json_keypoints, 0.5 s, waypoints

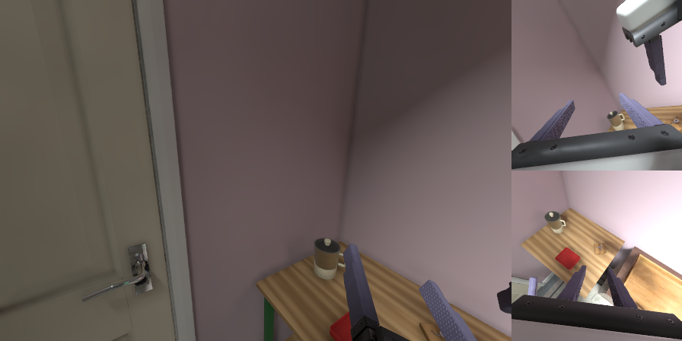R 543 -126 359, 57 7 -82, 12 -99 -1, 51. L 468 43 386, 93 35 9, 36 -86 -37, 108. Base. Head 35 15. Camera 146 54 609, 79 56 -26, 58 -82 0
{"right": {"points": [474.7, -134.9, 457.9, 538.4, -90.9, 359.5, 547.0, -161.4, 359.2]}, "left": {"points": [356.6, 0.5, 375.7, 491.4, -11.8, 362.3, 445.4, 97.7, 409.9]}, "base": [0.0, 0.0, 0.000], "head": [0.616, 0.261]}

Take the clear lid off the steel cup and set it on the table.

{"right": {"points": [474.3, -135.0, 458.0, 538.1, -90.9, 359.9, 546.7, -161.4, 359.5]}, "left": {"points": [356.7, 0.0, 376.0, 491.6, -12.6, 362.4, 445.1, 97.8, 410.4]}, "base": [0.0, 0.0, 0.259]}
